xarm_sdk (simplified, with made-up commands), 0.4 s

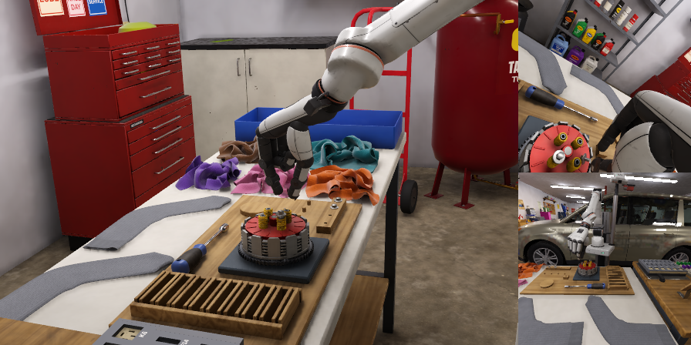R 635 99 142, 7 -7 -100, 100 2 7, 3, tips 21 49 176, 22 84 178, 9 62 106, -14 57 94, -31 56 85. Base. Camera 11 933 506, 61 -74 -30, -78 -63 -4
arm.set_servo_cartesian([635.0, 98.7, 141.9, 176.0, 4.0, 90.6])
arm.set_gripper_position(18)
arm.move_thumb(21.1, 48.7, 176.5)
arm.move_index(22.4, 83.8, 178.5)
arm.move_middle(8.8, 61.9, 105.7)
arm.move_ring(-13.9, 57.3, 94.1)
arm.move_little(-30.6, 55.6, 84.6)
base.move(0.0, 0.0, 0.0)

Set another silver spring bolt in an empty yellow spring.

arm.set_servo_cartesian([634.3, 99.4, 123.7, 175.6, 4.2, 85.7])
arm.move_thumb(21.1, 48.8, 177.0)
arm.move_index(22.0, 84.5, 178.7)
arm.move_middle(8.7, 61.7, 106.0)
arm.move_ring(-14.0, 57.6, 94.2)
arm.move_little(-29.9, 55.8, 84.6)
base.move(0.0, -0.1, 0.0)
